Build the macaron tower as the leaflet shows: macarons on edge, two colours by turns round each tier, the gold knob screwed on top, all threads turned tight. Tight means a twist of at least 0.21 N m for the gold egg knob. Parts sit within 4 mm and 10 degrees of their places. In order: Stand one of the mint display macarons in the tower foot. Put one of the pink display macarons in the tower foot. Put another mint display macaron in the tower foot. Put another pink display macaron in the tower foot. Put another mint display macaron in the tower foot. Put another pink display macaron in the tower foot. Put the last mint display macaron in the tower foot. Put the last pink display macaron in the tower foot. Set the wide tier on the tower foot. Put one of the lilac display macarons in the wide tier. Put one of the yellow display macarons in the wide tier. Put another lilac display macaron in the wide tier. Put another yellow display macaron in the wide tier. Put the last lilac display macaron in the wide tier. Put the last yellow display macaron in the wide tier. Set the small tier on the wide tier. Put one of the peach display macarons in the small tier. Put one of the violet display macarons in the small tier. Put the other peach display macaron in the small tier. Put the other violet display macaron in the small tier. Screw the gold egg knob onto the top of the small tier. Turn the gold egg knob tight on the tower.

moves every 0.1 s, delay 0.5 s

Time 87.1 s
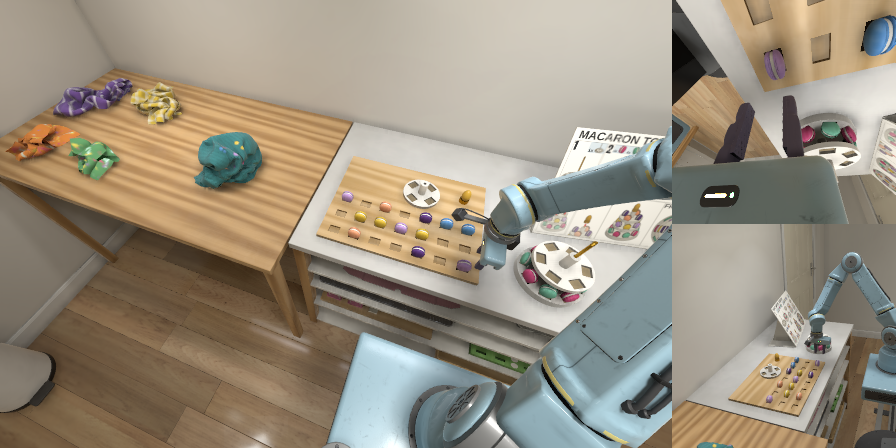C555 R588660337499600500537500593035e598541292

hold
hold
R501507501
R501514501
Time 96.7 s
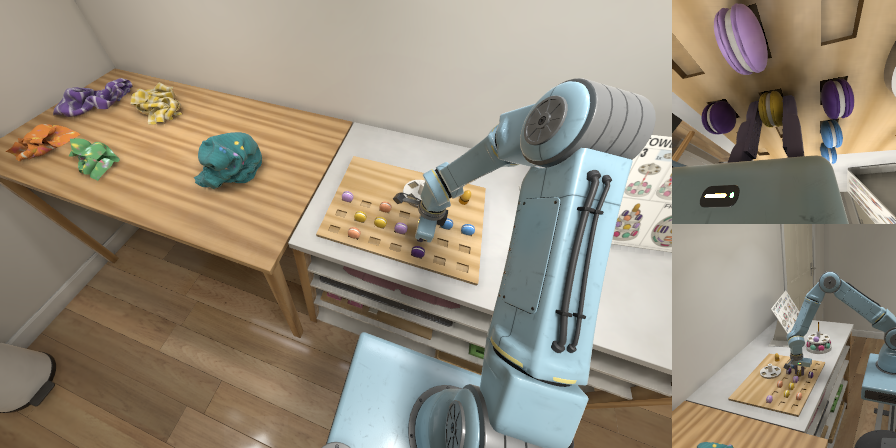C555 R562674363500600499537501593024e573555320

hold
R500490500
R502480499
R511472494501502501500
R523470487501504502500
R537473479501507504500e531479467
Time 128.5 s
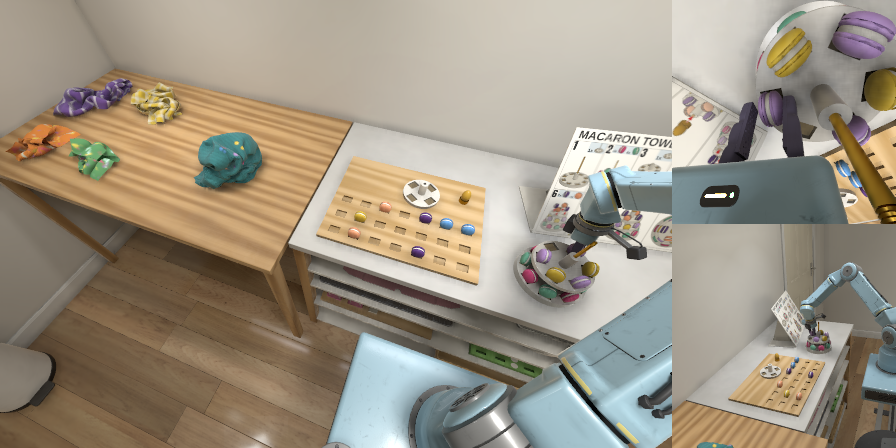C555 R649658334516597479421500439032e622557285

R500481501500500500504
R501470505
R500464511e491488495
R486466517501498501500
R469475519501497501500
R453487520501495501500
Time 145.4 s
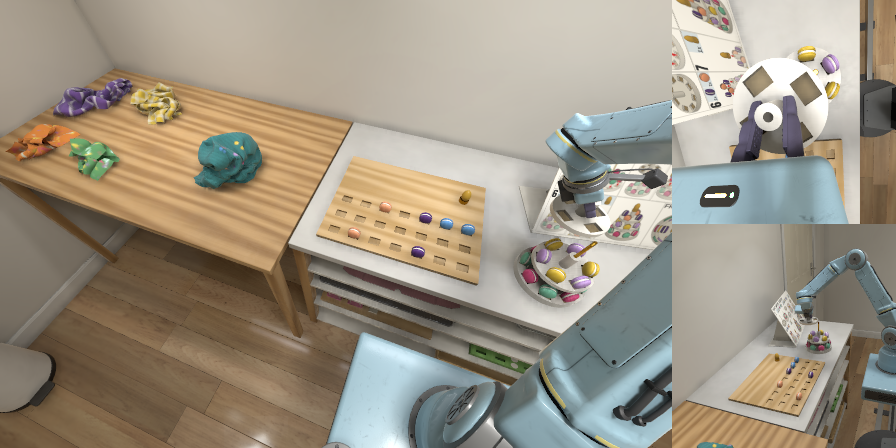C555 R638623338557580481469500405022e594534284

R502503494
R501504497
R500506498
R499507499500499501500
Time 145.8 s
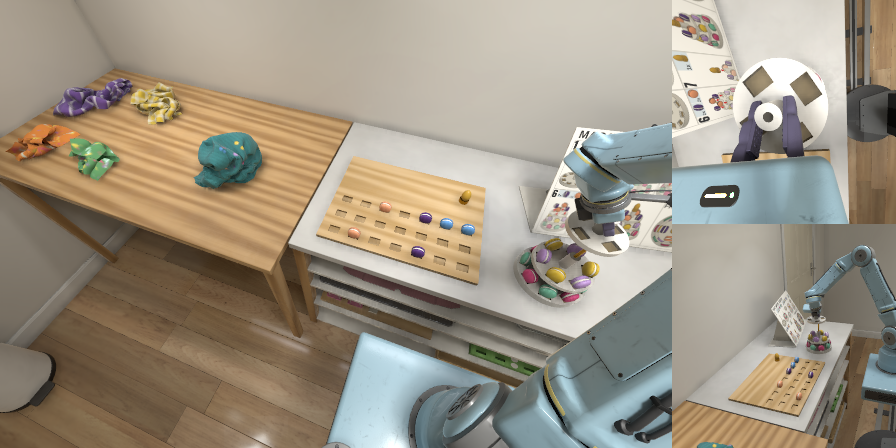C555 R642624327558579482469501405022e593530277

R499507500
R500505501
R500506501500500500500
hold
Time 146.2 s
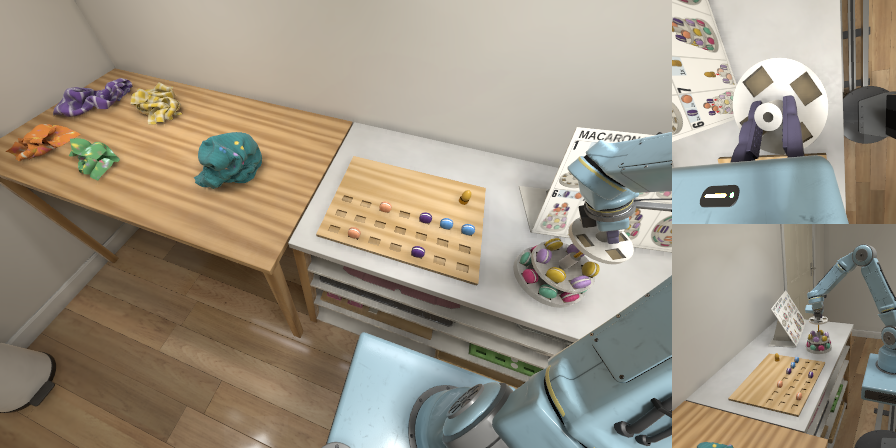C555 R642626325558579481469501405022e593531277

hold
R501503501
R501501500
R501500500
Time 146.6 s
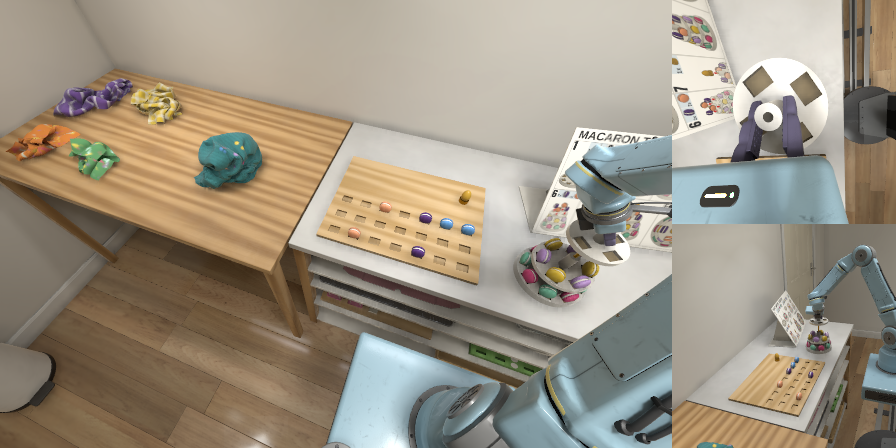C555 R642627325559579482469501405022e594531278

R501501499
R501503499
R500505499
hold
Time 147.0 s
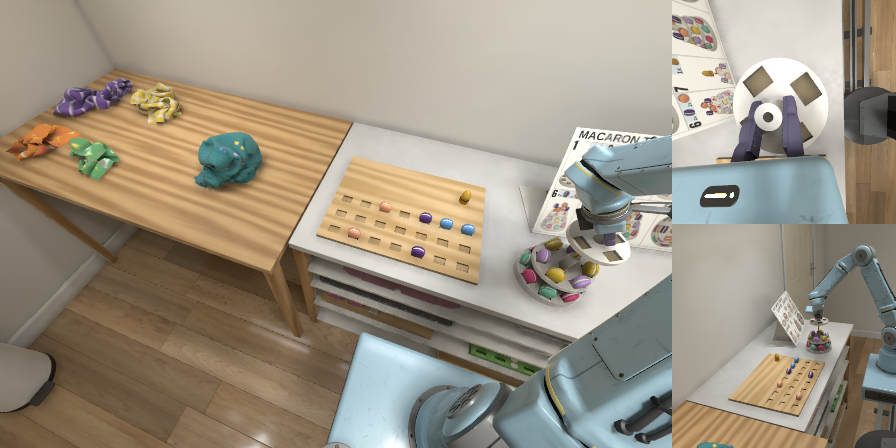C555 R642627325558579482470501405022e594531277

hold
R501503499
R501500500
R500500501
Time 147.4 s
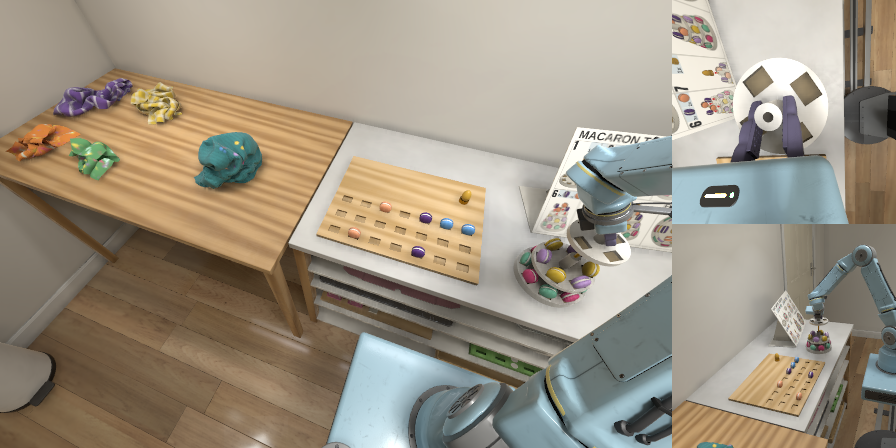C555 R642627325559579483470502405022e594531277

R499500502
R499502502
R499505501
R499505500
hold
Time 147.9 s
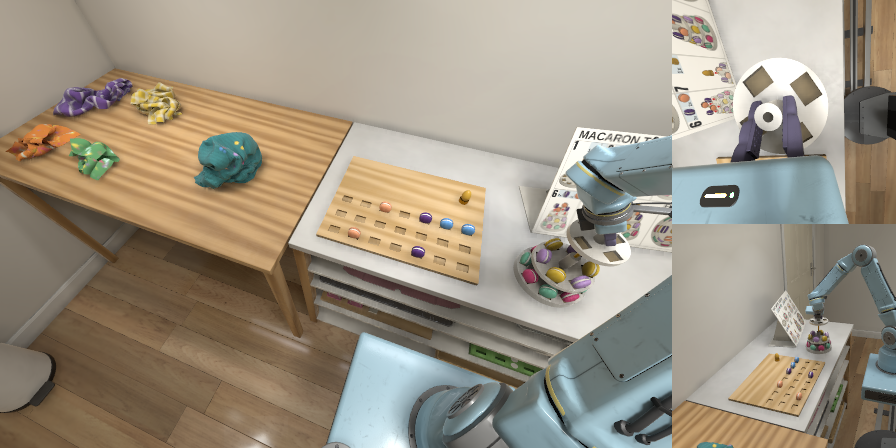C555 R642627325558579482470501405022e594531277

hold
R499502500
R500500500
R500499500
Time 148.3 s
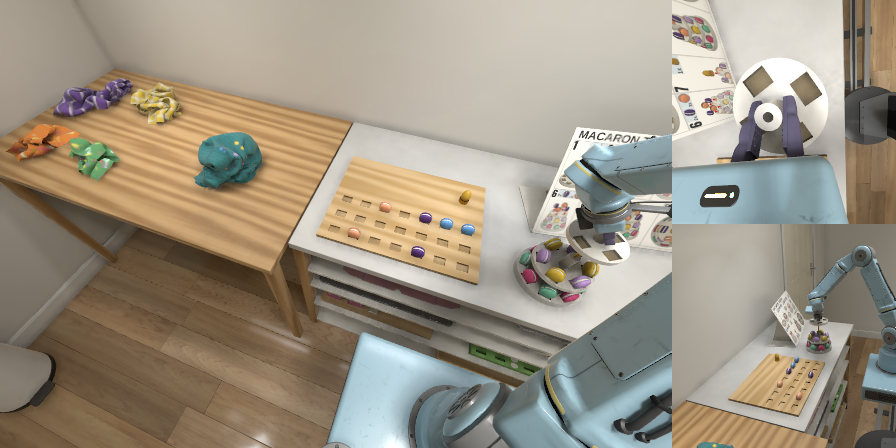C555 R642627326559579482469501405022e594531278

R500500500
R501502500
R501505500
hold
hold
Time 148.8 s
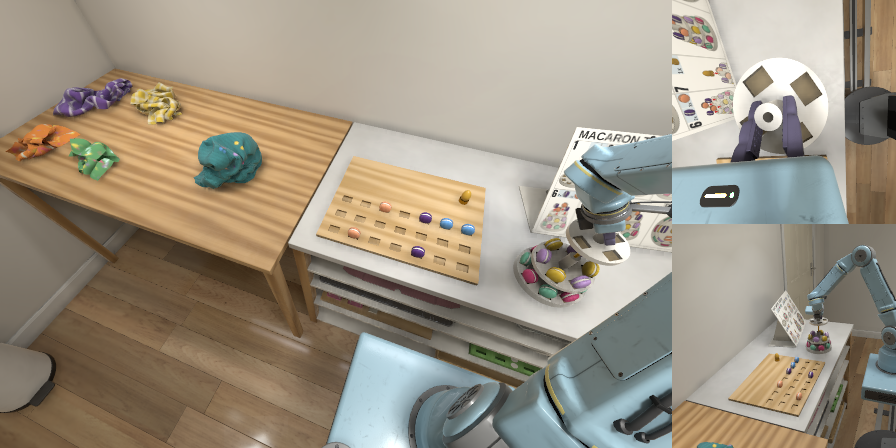C555 R642627325558579482470501405022e594531277

hold
R500503500
R499508500
R499515500e510507505
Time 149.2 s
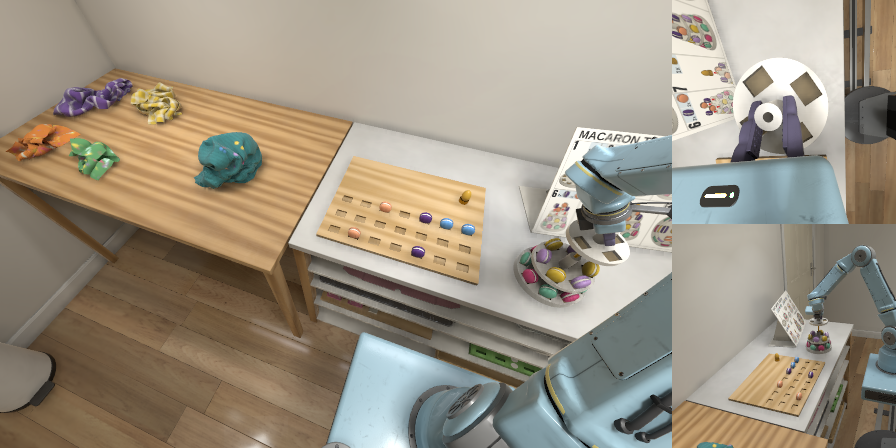C555 R643628325558580482469501405022e594532278

R499521500
R500523500
R499521501
R499517500
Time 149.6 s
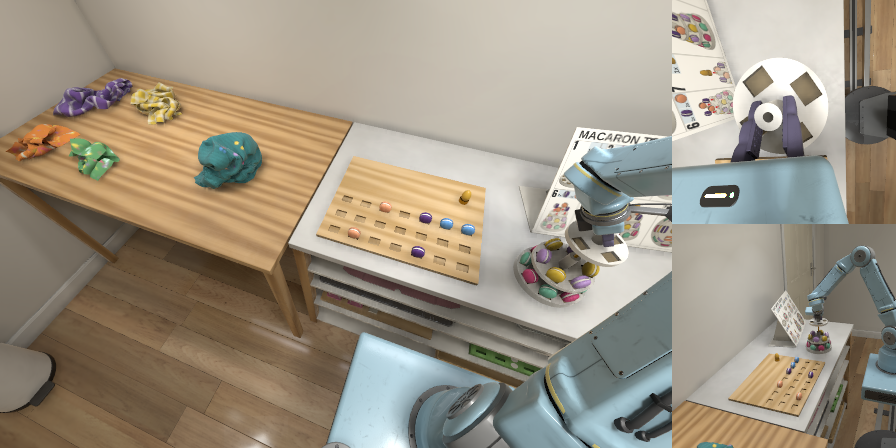C555 R643629325558579482470501405022e595532279

R499514500
R499509500
R499505501500500500516
R499503501
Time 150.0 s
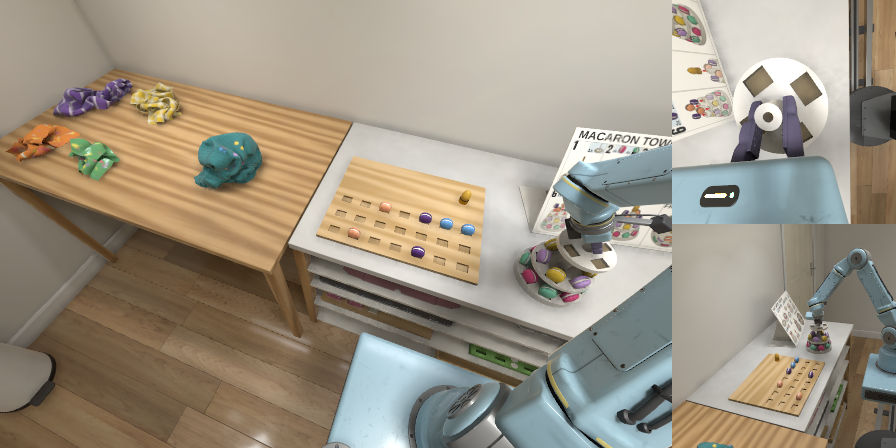C555 R643638325558579482469501405022e600537283

hold
hold
hold
hold
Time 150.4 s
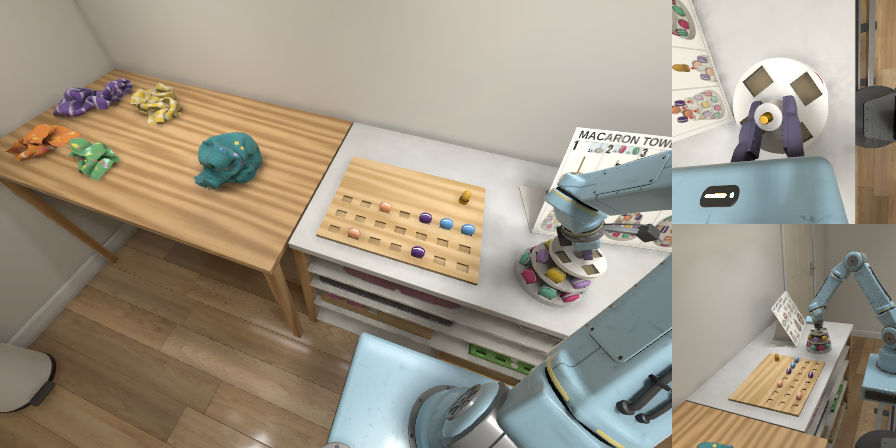C555 R643643325558579482469501405022e601539285

hold
hold
R500500500
R500500498
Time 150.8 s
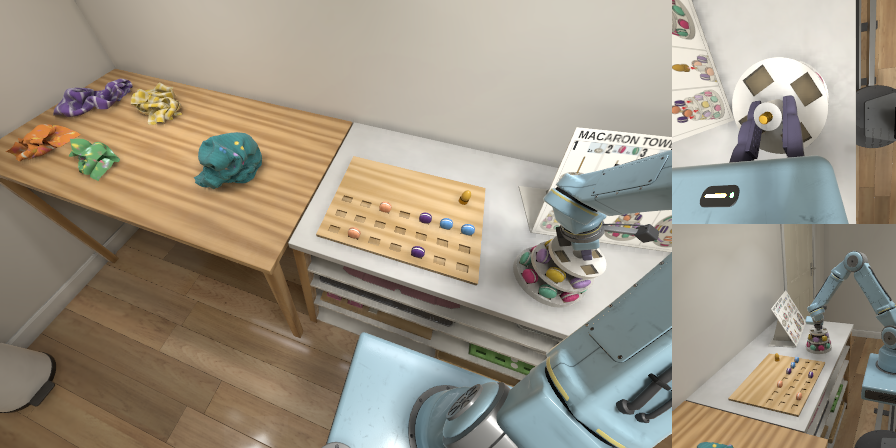C555 R642644325558579482469501405032e602539285

R499499496
R499499496
hold
hold
R493495502
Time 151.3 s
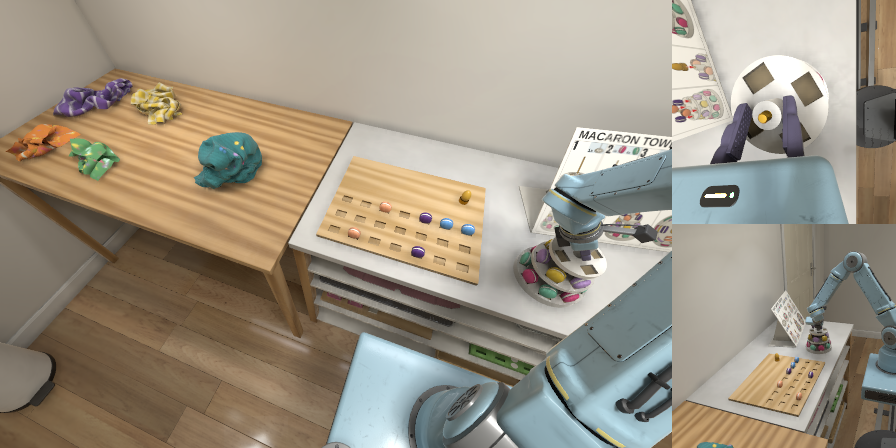C555 R642644325558579482469501405038e602539285

R483490505500501500497
R469486510500504501497
R458485516501509502500
R454492521502520503500e489504516
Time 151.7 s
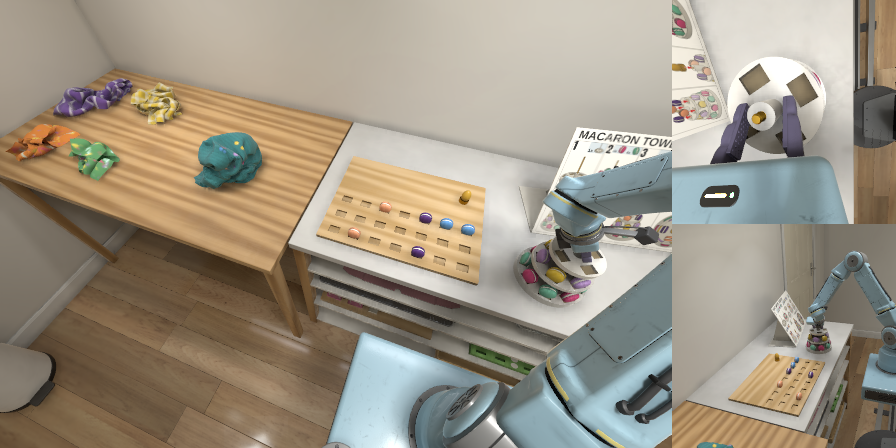C555 R642644324558579482469501405038e601539284

R453501524503530505500e497514525
R459507522504536506500e502518527
R462507520505538506500e504518524
R466508519505537505500e505517519
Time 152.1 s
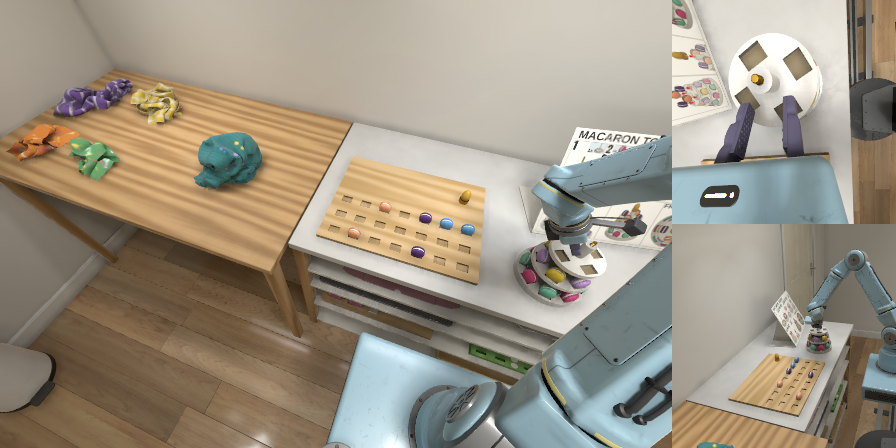C555 R630638328556580479463501407035e595536286

R466509521506538504500e505516517
R467508521507537503500e505514513
R467508521508537502500
R467508521508537501500
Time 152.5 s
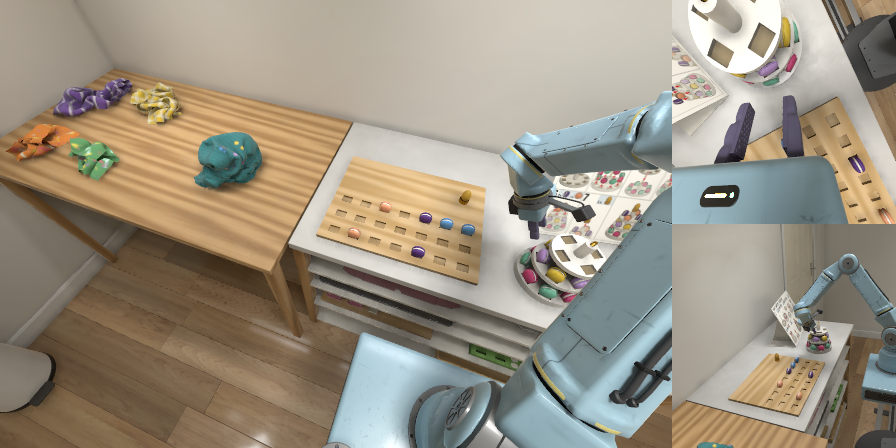C555 R611639338533586462423502436035e595542296

R467508522508537500500
R468508522508537499500
R469508523508537498500
R470508523508537497500
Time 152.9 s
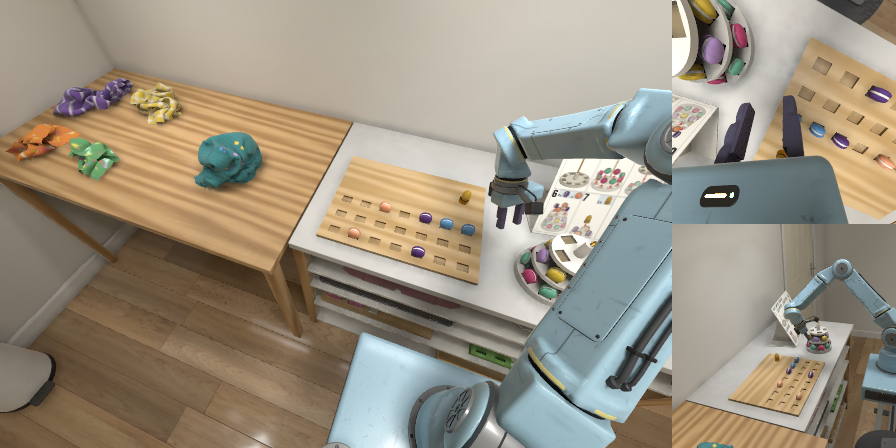C555 R596643348506591460401501488035e596548302

R469508523507537496500
R470507523506537495500
R471507523505537494500e477497509
R471507522505537493500e473498511
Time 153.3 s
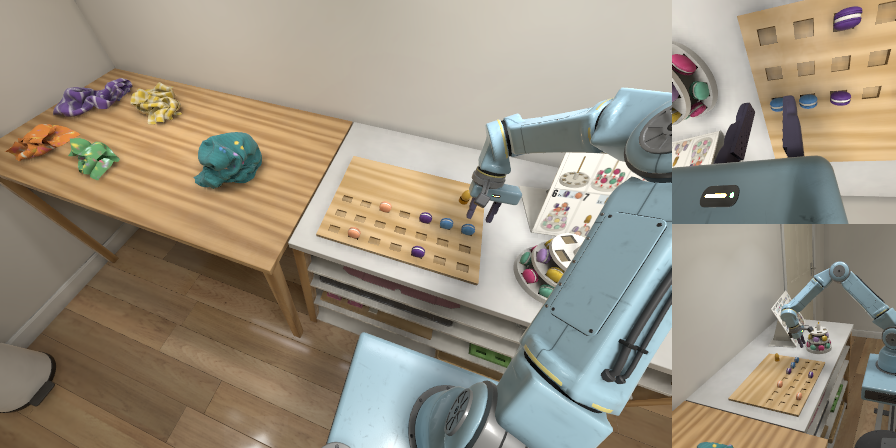C555 R582646358488595472410501544035e594549306

R471507523504538493500
R470507523503538493500
R471508523502537492500
R467510525500535492500
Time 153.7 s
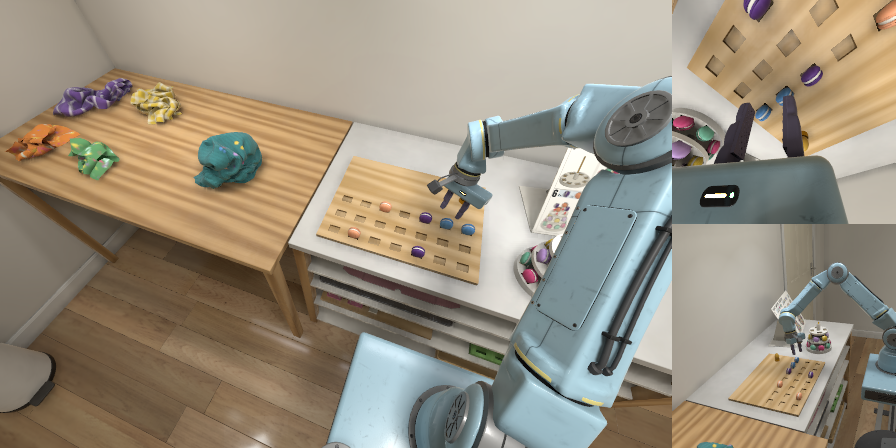C555 R569649368484598489447501585035e585548310

R462513527500532493500
R465518525500522496500
R473519519500511498500
R486517510500504499500
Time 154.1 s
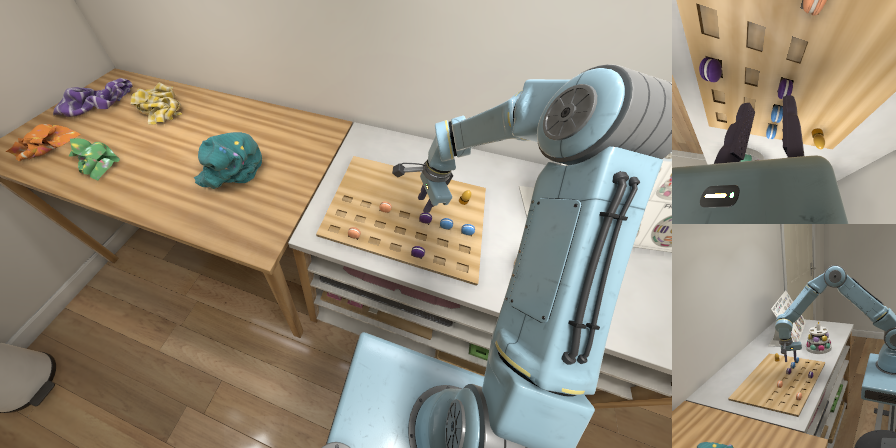C555 R556653378493600500502501600035e568549317

R495513503
R500507500
hold
R500500500500500500500
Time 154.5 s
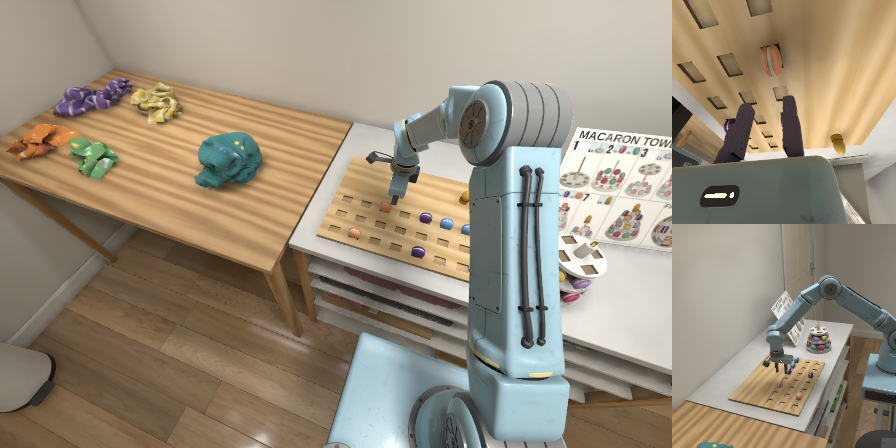C555 R541660389500600500535500594035e551558325

hold
hold
hold
R498507500
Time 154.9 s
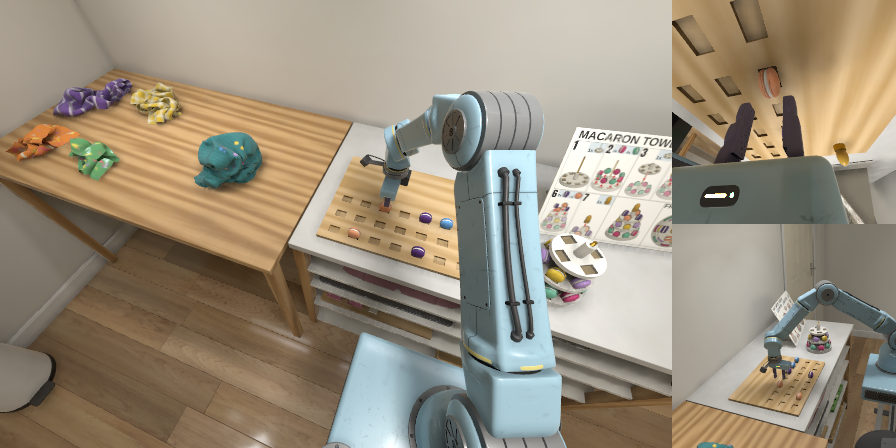C555 R540664389500600500536500593035e550561327

R496513500
R496519499
R498520498e502511507
R499516498
R500510499
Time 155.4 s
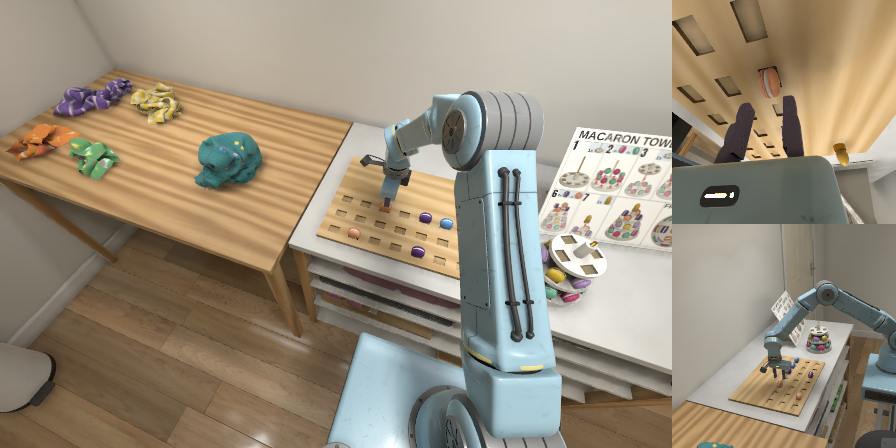C555 R540665390500600500536500593035e550561328

hold
R500502499
R500501499500500500485
hold
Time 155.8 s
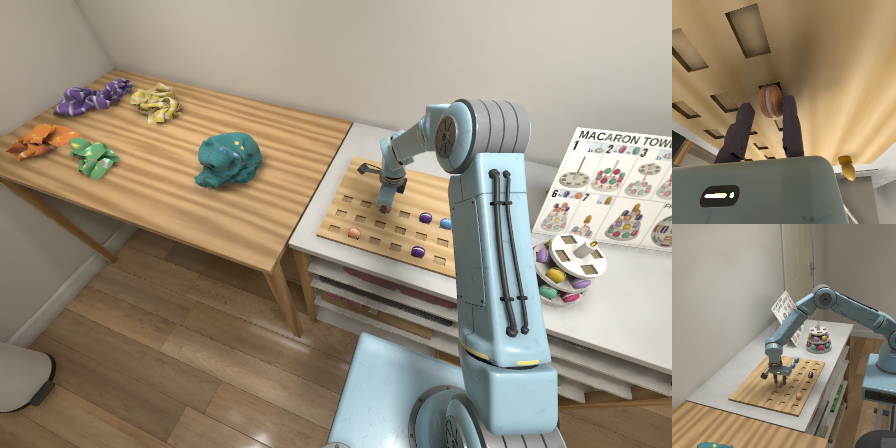C555 R538673389500600500536500593035e550566330

hold
hold
hold
R500500500500500500494
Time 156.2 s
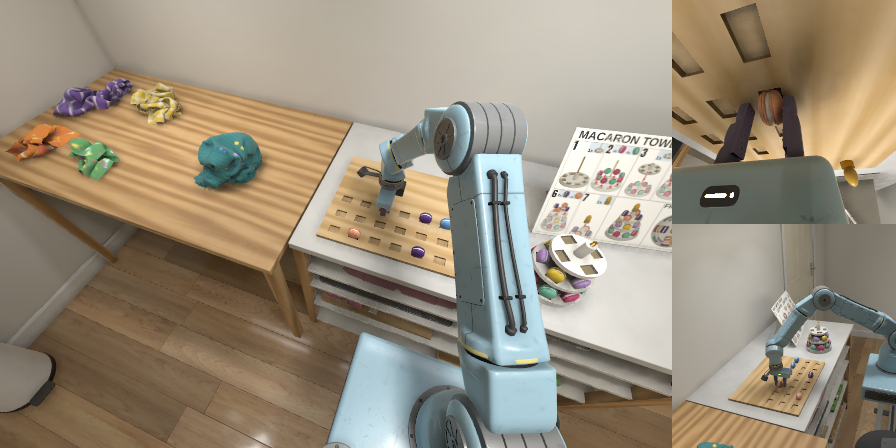C555 R538674389500600500536500593032e550566331

hold
hold
R500490500
R502479499500501500500
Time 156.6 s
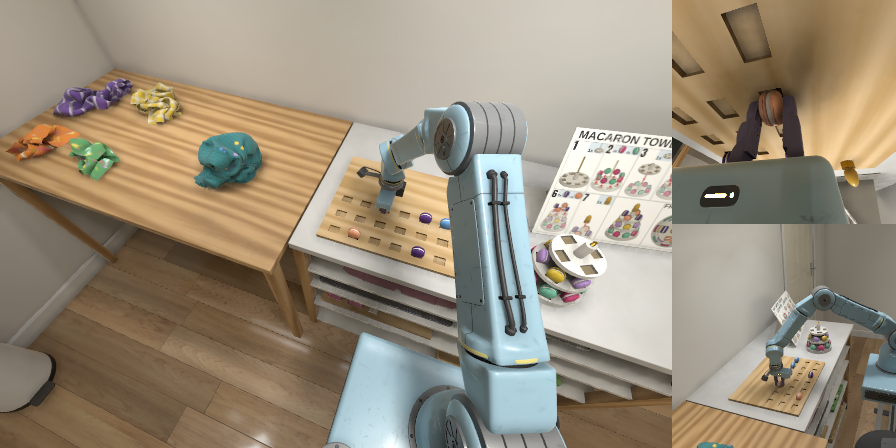C555 R538674389500600500536500593024e550566331

R513470491500503500500
R526468483500505500500
R538469474500509500500
R547473468500514500500
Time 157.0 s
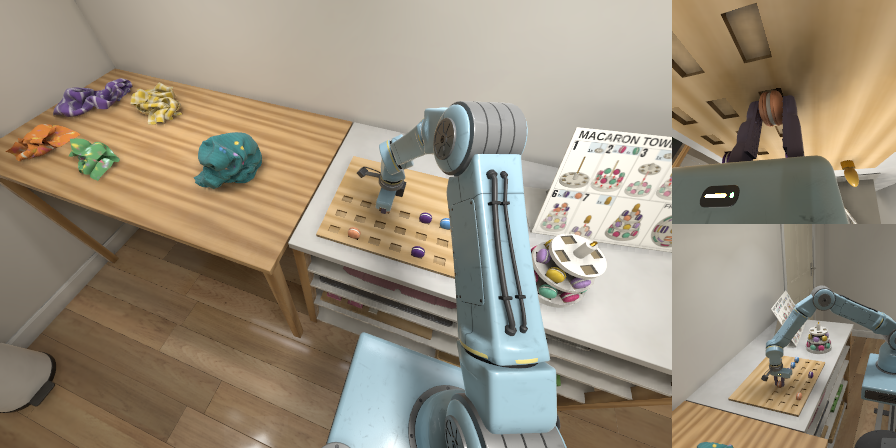C555 R538673388500600500536500593024e550565330

R551477465500518500500
R552479464499520500500e525474471
R552480464499521500500
R553480464500521500500
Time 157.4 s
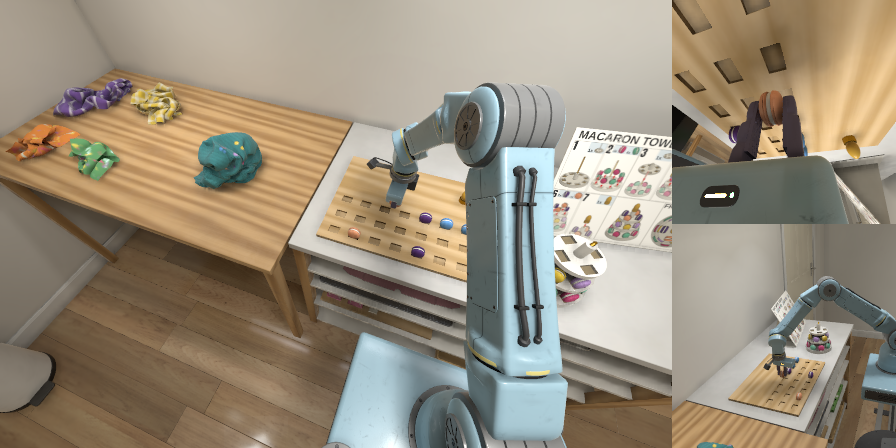C555 R548659381500600500543500590024e555553322

R551480464500520500500
R551480464499520500500
R553480464499520500500
R553480464500520500500
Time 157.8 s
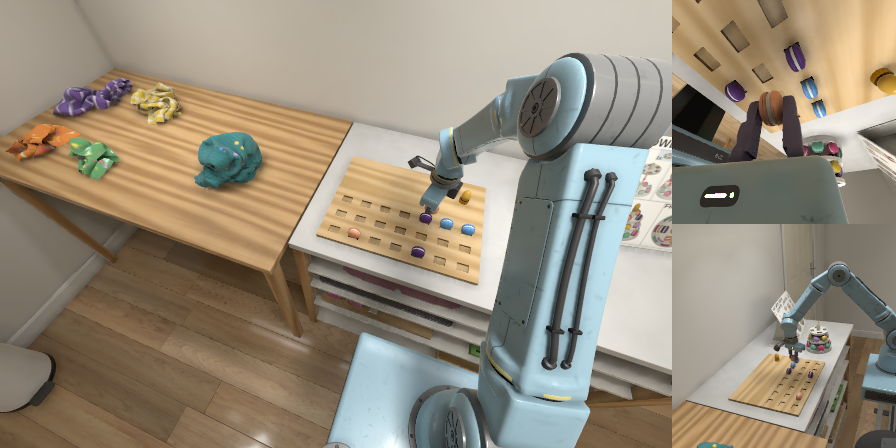C555 R571649366500600500568500574024e565541308

R552481464500520500500
R552482465500520500500e517491477
R552485468500517500500e519495481
R553489470499513499500
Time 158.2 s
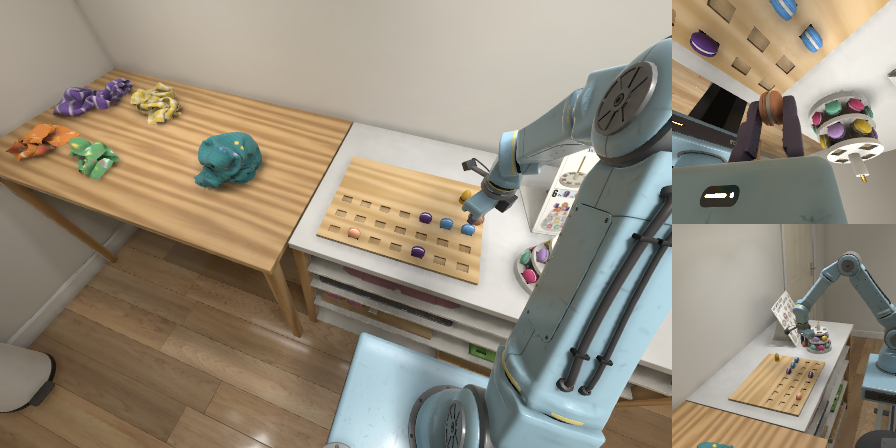C555 R594641350500600500587500550024e572533296

R547497478499508499500
R539503487500504500500
R525508494
R511510499
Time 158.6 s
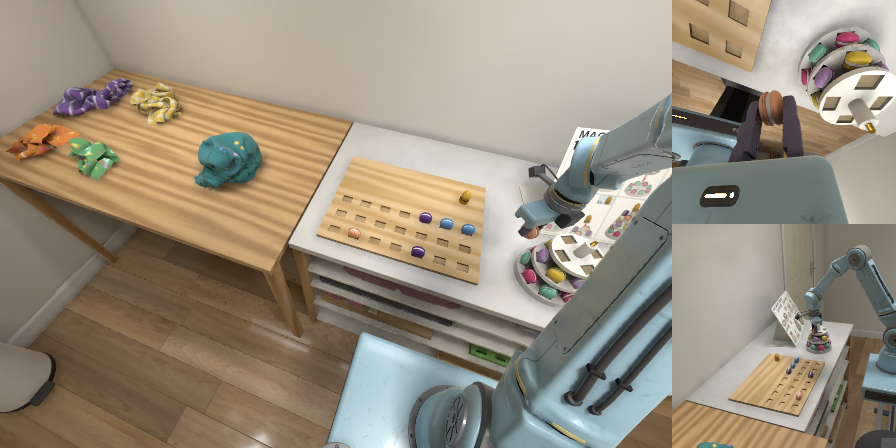C555 R617633334500600500597500523024e579529285

R503506501
hold
hold
hold
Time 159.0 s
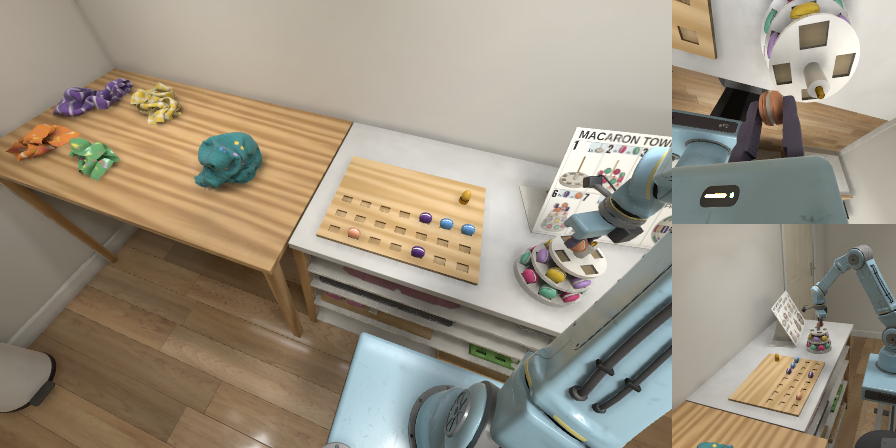C555 R634634327499600500599501515024e586531285

hold
R499508502500504500500
R499516503500506500500
R499520503500505500500
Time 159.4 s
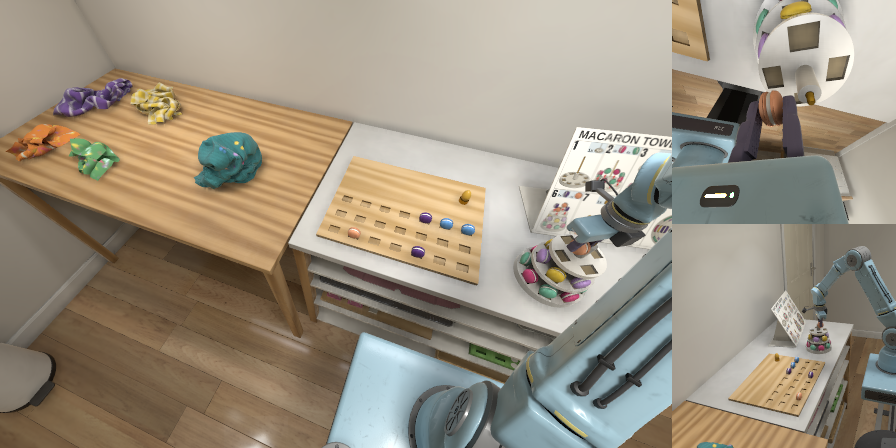C555 R635635327500600500599500515024e588532286

R500519501
R500514500
R500509500
hold
R500501500
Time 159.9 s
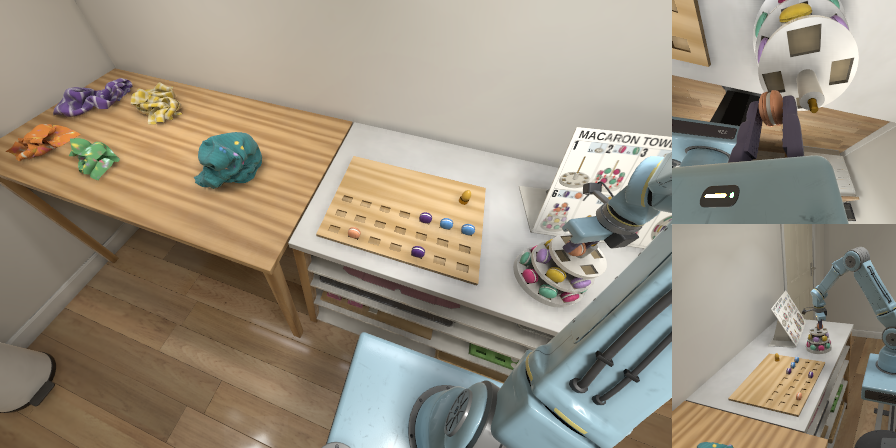C555 R634640328500600500600500510024e589534289

R500501499500497500500
R500500498500495500500
R500500498500494500500
R500501499500493500510
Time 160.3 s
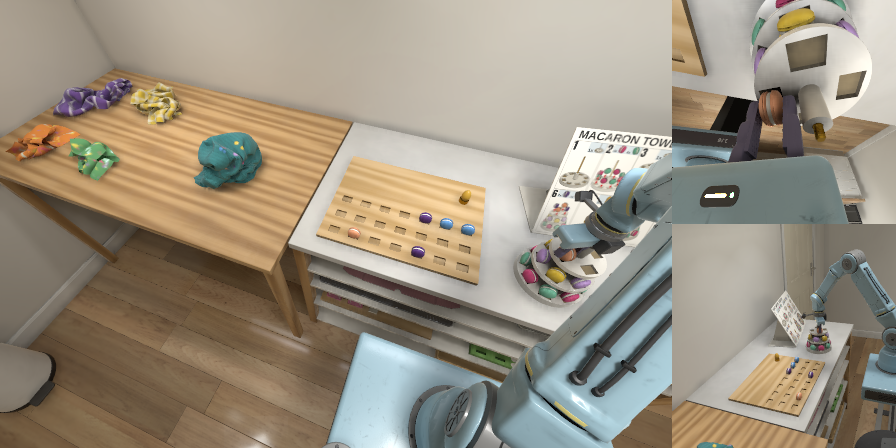C555 R634645328500600500600500509024e591536291

R500501499500495500508
hold
hold
hold
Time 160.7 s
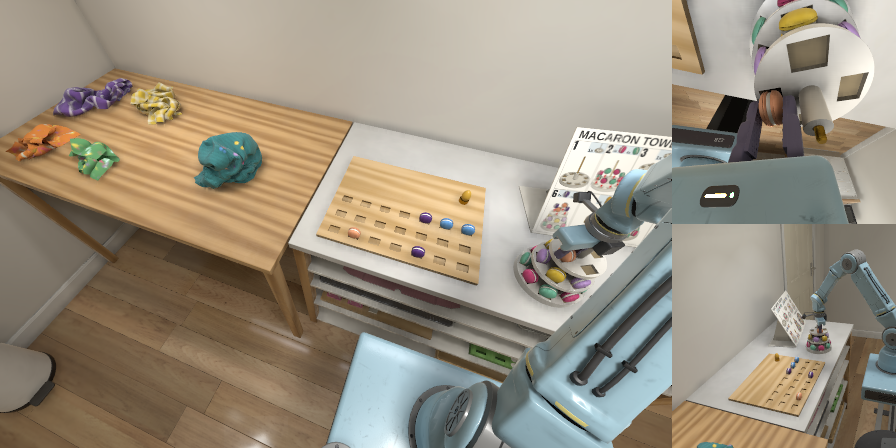C555 R634645328500600500599500513024e591536290

hold
R500491500
R500482500500500500504
R496476501
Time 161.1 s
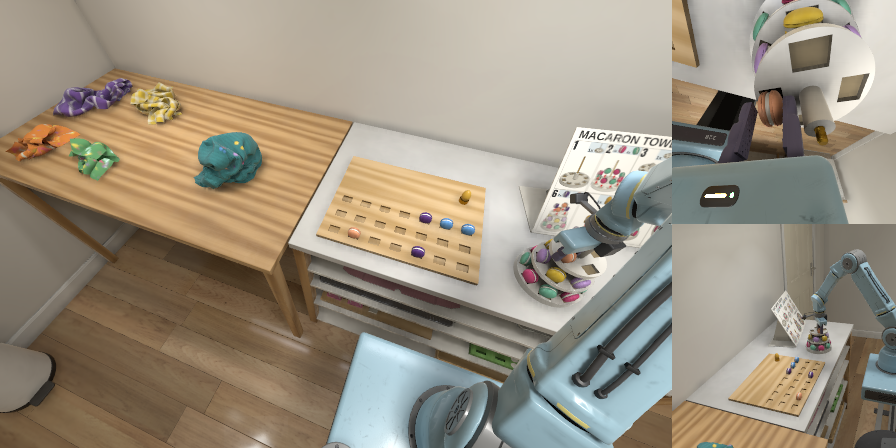C555 R634645327500600500598500519032e591536290

R490476503500498500500
R475486507500493500500e485490492
R460498511499488500500e484492497
R450509515499482500500
R445515516500478500500
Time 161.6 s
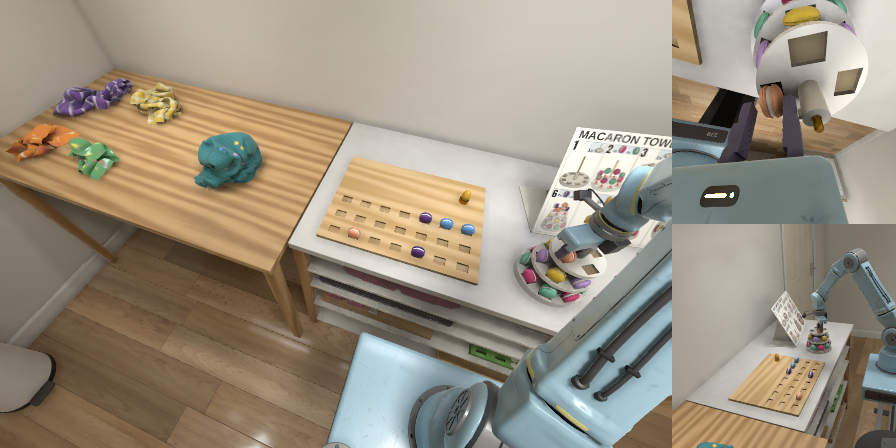C555 R634640328500600500598500519036e588533287

R445517515500476500500
R444518515500475501500
R445518515500475501500
R444519516500475500500
